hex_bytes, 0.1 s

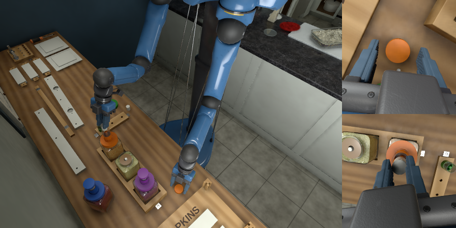R -290 764 547, -17 94 -30, -87 0 50, 23. L 51 1010 359, -17 94 -30, -87 0 50, 62. Base. Camera 1913, 1 78 62, 100 -1 0

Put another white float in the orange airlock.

7FA800815800800800C7D7F3802826800800800585800800800
